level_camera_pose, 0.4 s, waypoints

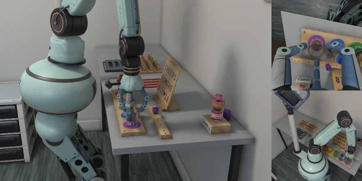R -12 512 1091, 0 100 0, 19 0 98, 60, tips 0 -38 146, 33 19 147, -33 19 147. Base. Camera 594, 0 37 93, 100 -1 0
R497628523500600500519500598060t500500500i500500500m500500500 B500500500

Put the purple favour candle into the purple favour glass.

R510612526502600501530498595050t500504499i494497499m505497499
